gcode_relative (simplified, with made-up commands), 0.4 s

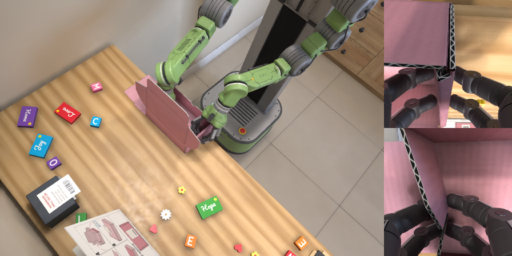R 655 -96 17, 0 -8 -100, 0 100 -8, 0, tips 18 -9 146, 18 5 145, -18 2 143, -18 -12 145. L 649 117 52, 54 2 -84, -2 100 1, 15, tips 19 9 143, 18 -22 143, -18 -20 143, -18 8 144. Base. Camera 1129 355 1140, -40 -24 -89, -70 70 13

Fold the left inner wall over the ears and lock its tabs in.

T2 G91 G1 X0.7 Y1.3 Z15.1 A-0.3 B-16.0 C-0.4 S0.0
T2 M100 (index) 0.0 0.9 -0.9
T2 M100 (middle) 0.0 3.8 -0.8
